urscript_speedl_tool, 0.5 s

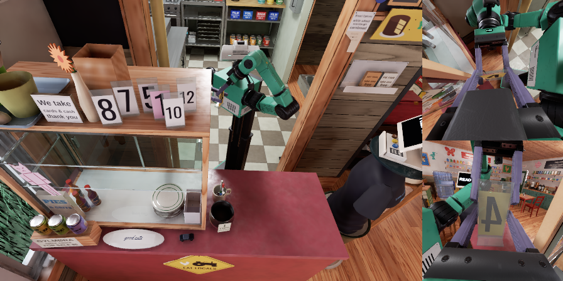R 84 654 957, 86 3 -50, -50 0 -86, 59. L 76 612 961, -49 82 29, 51 0 86, 59. Camera 2107, 3 71 70, 100 -4 0

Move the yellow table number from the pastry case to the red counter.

speedl(in_tool([-0.001, 0.000, -0.002, -0.01, -0.01, 0.00]), a=5) # right
rq_move(0) # right
speedl(in_tool([0.000, 0.000, 0.000, 0.00, 0.00, 0.00]), a=5) # left
rq_move(99) # left
